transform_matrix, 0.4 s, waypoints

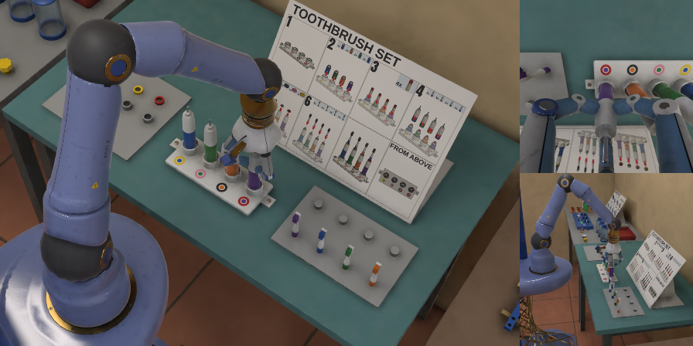R 447 -80 949, 0 0 -100, 50 86 0, 19, tips 0 -18 132, 15 9 132, -15 8 132. Base. Camera -285 -560 2186, 48 31 -82, 58 -81 4
matrix: -0.864 0.503 -0.005 0.447 0.503 0.864 0.002 -0.080 0.005 0.000 -1.000 0.949; gripper: 0.019; thumb: 0.000 -0.018 0.132; index: 0.015 0.009 0.132; middle: -0.015 0.008 0.132
base: 0.000 0.000 0.000

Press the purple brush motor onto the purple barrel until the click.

matrix: -0.864 0.503 -0.005 0.447 0.503 0.864 0.003 -0.080 0.005 0.000 -1.000 0.946; gripper: 0.027; thumb: 0.000 -0.023 0.131; index: 0.019 0.011 0.131; middle: -0.018 0.010 0.132
